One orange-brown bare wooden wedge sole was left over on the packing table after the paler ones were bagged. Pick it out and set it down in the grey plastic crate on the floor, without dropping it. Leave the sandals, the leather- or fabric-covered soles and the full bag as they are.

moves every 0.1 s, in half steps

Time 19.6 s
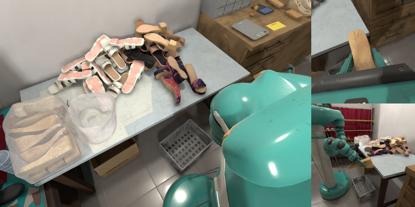C555 R661696424481566573595494530051e647679336

hold
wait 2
R498504498
R498514498
R498522500e501524506
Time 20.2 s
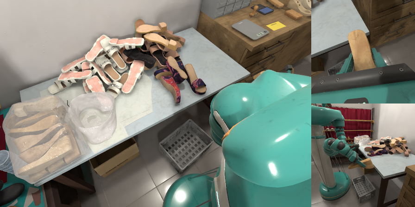C555 R661698424481566573595494530051e647680335

R498528500e503536507
R496534499e503544505
R498542498e501546504
R498550498e499550504
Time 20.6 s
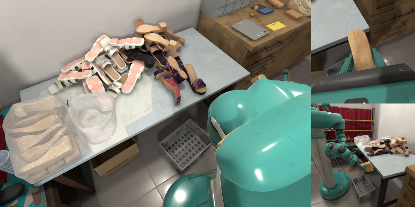C555 R661706424481566573595494530051e647689336

R498556500e497554503
R496550499e499552504
R498546498e501550504
R498542498e501546504
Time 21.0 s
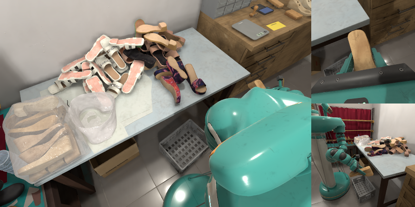C555 R661718424481566573595494530051e647700335

R498542498e501544504
R498544500e501546504
R498542498e501546504
R498540498e501544504
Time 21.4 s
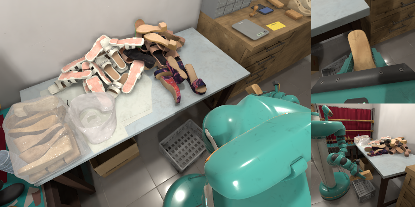C555 R661727424481566573595494530051e647710335

R498542498e501546504
R498544500e501548504
R498544500e501548504
R498542500e501546504
